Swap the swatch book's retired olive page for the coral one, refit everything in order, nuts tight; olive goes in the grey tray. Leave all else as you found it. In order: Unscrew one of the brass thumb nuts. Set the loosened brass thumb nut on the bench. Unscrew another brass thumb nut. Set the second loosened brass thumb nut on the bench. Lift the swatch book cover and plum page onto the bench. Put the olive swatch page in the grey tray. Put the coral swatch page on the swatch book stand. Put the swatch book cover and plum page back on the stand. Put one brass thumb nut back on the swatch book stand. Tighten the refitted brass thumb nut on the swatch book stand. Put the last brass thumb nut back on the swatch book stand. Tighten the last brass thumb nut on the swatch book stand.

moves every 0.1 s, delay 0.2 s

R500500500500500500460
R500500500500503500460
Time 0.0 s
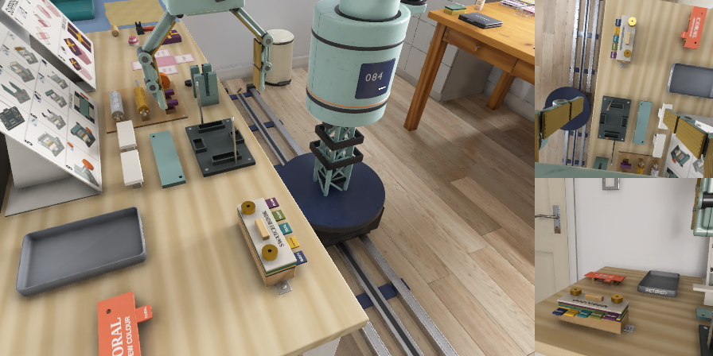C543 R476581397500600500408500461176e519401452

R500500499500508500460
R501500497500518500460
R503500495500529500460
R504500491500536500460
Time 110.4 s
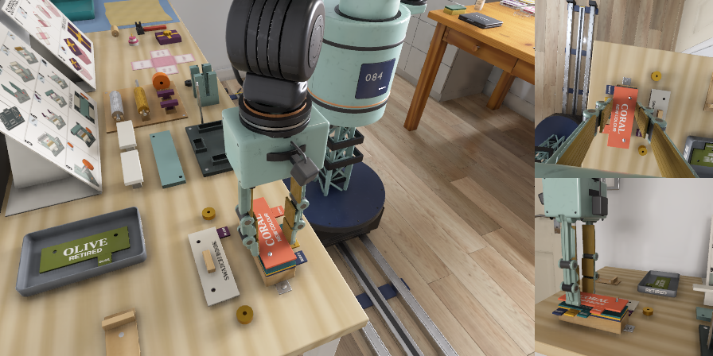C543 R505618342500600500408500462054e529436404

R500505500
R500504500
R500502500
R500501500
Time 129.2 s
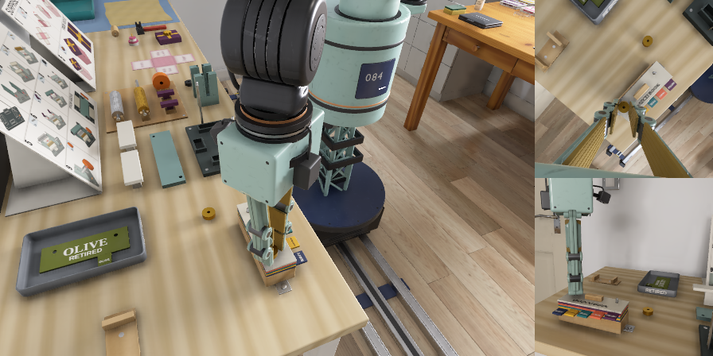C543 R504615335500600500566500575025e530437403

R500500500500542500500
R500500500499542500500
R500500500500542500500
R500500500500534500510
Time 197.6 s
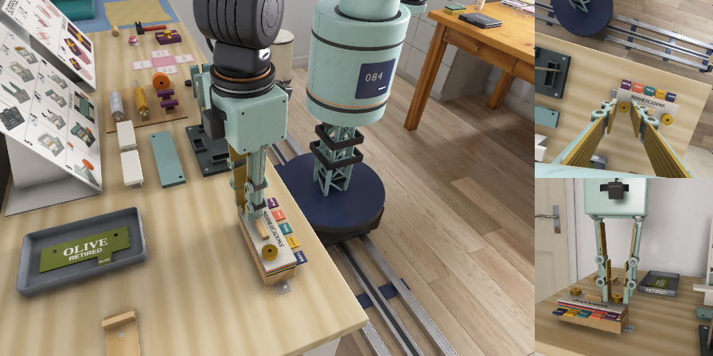C543 R494615360500600500551500414033e521429414

hold
hold
hold
R500500500500507500500
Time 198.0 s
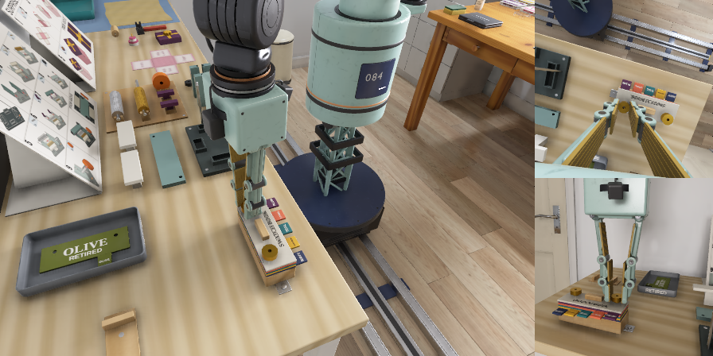C543 R494615361500600500551500414025e521429414

R500500500500524500500
R500500500500537500500
R500500500500542500500
R500500500500542500500
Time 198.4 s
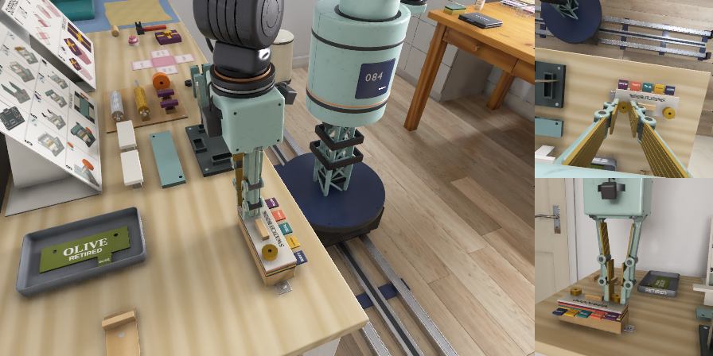C543 R494615361500600500524500403025e521429414

R500500500500543500500
R500500500500543500500
R500500500500543500500
R500500500500543500500
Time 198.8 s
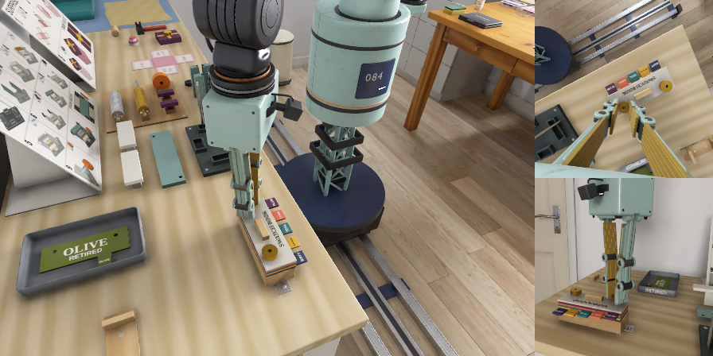C543 R494615361500600500463500407025e520429414

R500500500500542500500
R500500500500542500500
R500500500500542500500
R500500500500542500500
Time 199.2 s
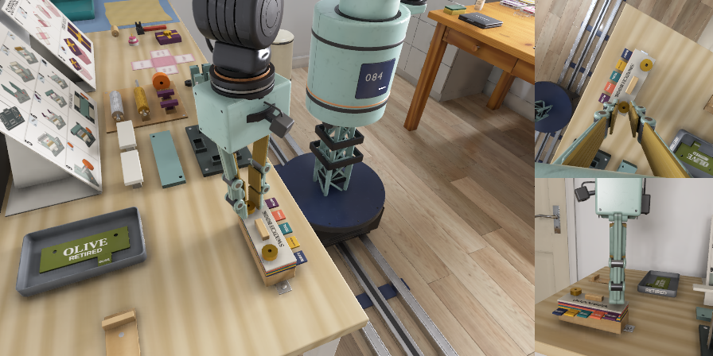C543 R494616360500600500416500445025e520429414

R500500500500543500500
R500500500500543500500
R500500500500542500500
R500500500500542500500
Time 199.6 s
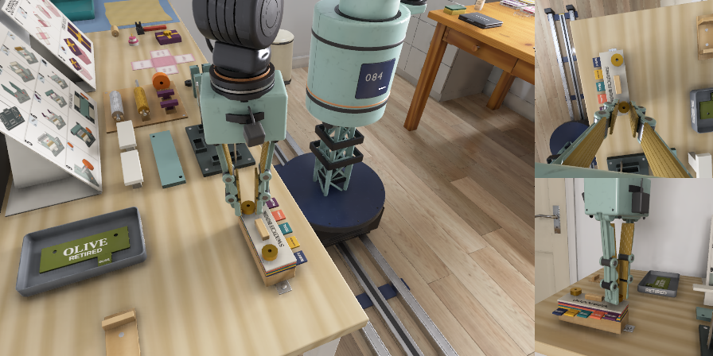C543 R494616360500600500400500504025e520429414

R500500500500543500500
R500500500500543500500
R500500500500542500500
R500500500500542500500
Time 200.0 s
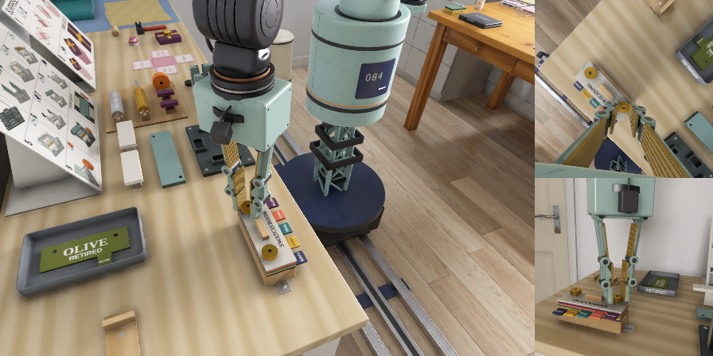C543 R494616361500600500421500561025e520429414

R500500500500543500500
R501500500500543500500
R501500500500543500500
R500500500500542500500
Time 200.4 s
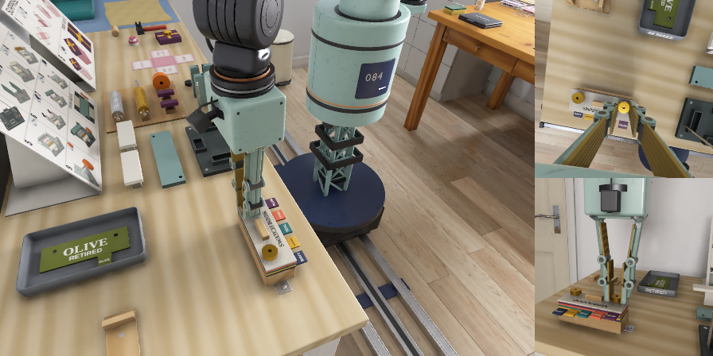C543 R494616361500600500471500596025e520429414

R500500500500542500500
R500500500500543500500
R501500500500543500500
R501500500500542500500
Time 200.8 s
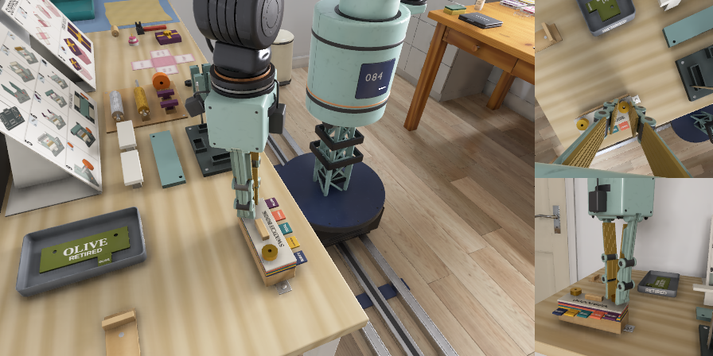C543 R494616361500600500531500595025e520429414

R500500500500542500500
R500500500500543500500
R500500500500542500500
R501500500500542500500
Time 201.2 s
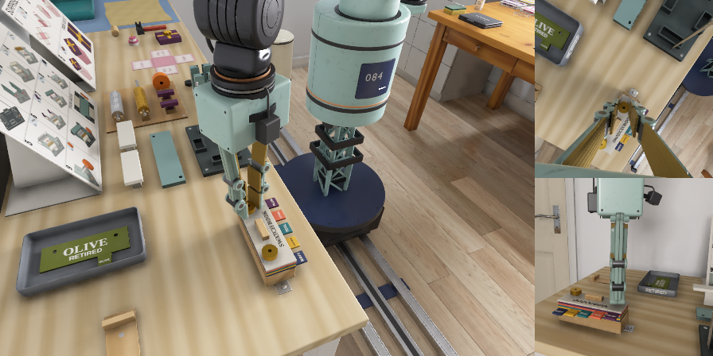C543 R494616361500600500581500559025e521429414

R500500500500543500500
R500500500500542500500
R500500500500542500510
R500500500500530500508
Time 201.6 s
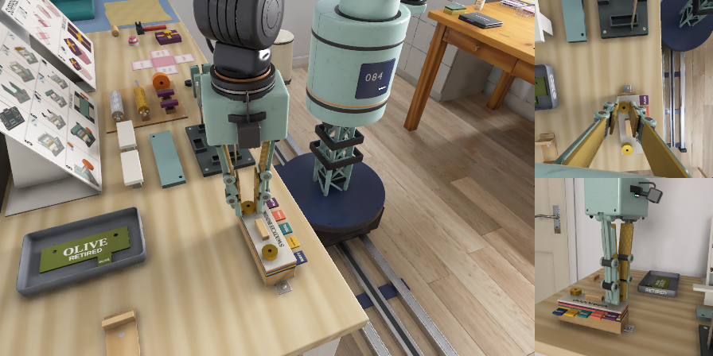C543 R494616361500600500600500502025e521429414

R500500500500514500500
hold
hold
hold
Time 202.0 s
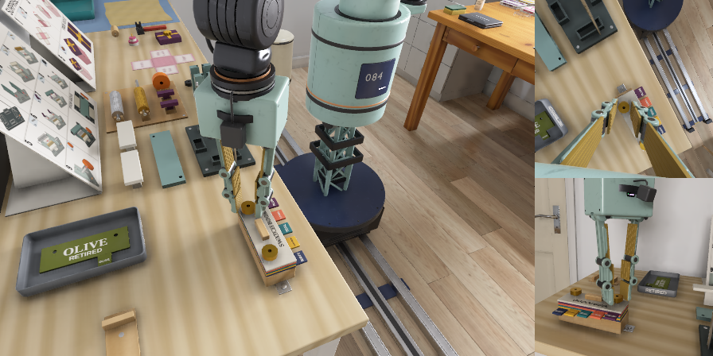C543 R494616361500600500597500475033e520429414

R500496500500492500500
R500492500500482500500
R500492500500470500500
R500497499500462500500
R500500499500458500500
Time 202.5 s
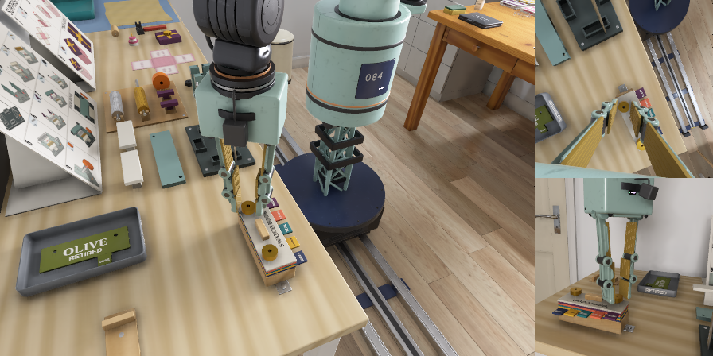C543 R494614361500600500600500492033e521428415

R500501500500457500500
R500500500500457500500
R500500500500457500500
R500500500500457500500
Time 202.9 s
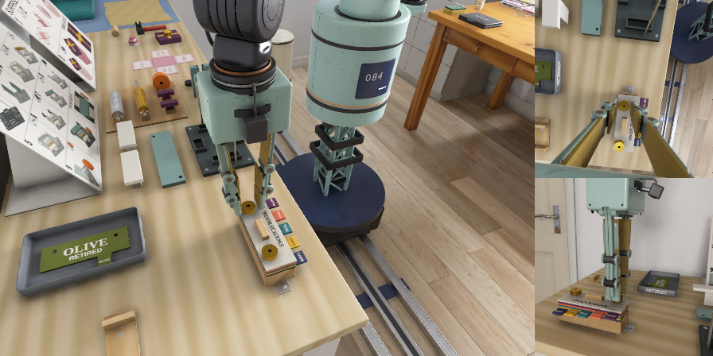C543 R494613360500600500587500550033e521428415

R500500500500457500500
R500500500500458500500
R500500500500458500500
R500500500500457500500
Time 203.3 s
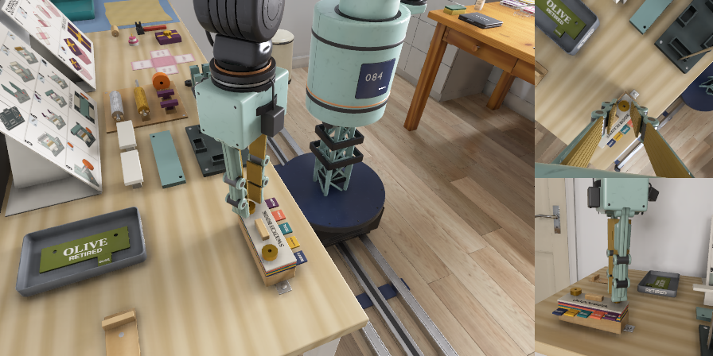C543 R494613360500600500541500591033e521428415

R500500500501457500500
R500500500501457500500
R500500500500457500500
R500500500500457500500
